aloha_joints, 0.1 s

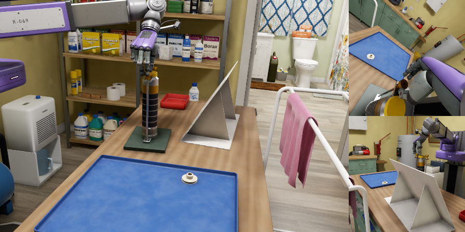R joints -25 97 158 -35 -114 111, 628 159 285, 0 -1 -100, -9 -100 1, 34, tips 15 23 122, 24 72 123, 6 72 123, -8 31 78, -18 32 70. Torso joints 705. Base. Camera 908 -838 503, -17 92 -34, 98 19 5
[-0.442, 1.698, 0.158, -0.609, -1.987, 1.934, 0.36, 0.015, 0.023, 0.122, 0.024, 0.072, 0.123, 0.006, 0.072, 0.123, -0.008, 0.031, 0.078, -0.018, 0.032, 0.070, 0.705, 0.000, 0.000, 0.000]

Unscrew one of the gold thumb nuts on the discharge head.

[-0.441, 1.699, 0.160, -0.595, -1.992, 1.943, 0.35, 0.015, 0.024, 0.121, 0.024, 0.072, 0.123, 0.006, 0.072, 0.123, -0.009, 0.031, 0.079, -0.018, 0.032, 0.071, 0.705, 0.000, 0.000, 0.000]
